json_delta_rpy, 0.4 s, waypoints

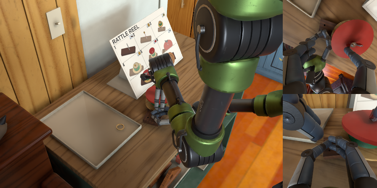R 496 127 40, 72 60 -35, 64 -77 1, 0, tips 0 -4 144, 12 4 146, -12 4 144. L 507 96 112, 0 0 -100, 81 -59 0, 75, tips 0 47 145, 12 -45 147, -12 -46 147. Base. Camera -257 569 941, 67 -33 -67, -44 -90 0

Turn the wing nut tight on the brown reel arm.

{"right": {"position": {"x": -3.3, "y": -0.4, "z": -13.1}, "rotation": {"roll": -0.6, "pitch": 1.3, "yaw": 0.0}, "thumb": {"thumb_x": 0.0, "thumb_y": 0.9, "thumb_z": -0.3}, "index": {"index_x": 0.0, "index_y": -1.2, "index_z": 0.0}, "middle": {"middle_x": 0.0, "middle_y": 0.7, "middle_z": 1.2}}, "left": {"position": {"x": 4.3, "y": 11.1, "z": -1.2}, "rotation": {"roll": 0.0, "pitch": 0.1, "yaw": 0.1}, "grip": 0.57, "thumb": {"thumb_x": 0.0, "thumb_y": -2.9, "thumb_z": -0.1}, "index": {"index_x": 0.0, "index_y": 0.3, "index_z": 0.1}, "middle": {"middle_x": 0.0, "middle_y": -0.1, "middle_z": -0.2}}, "base": {"forward": 0.1, "left": 0.1, "turn_left": 0.0}}
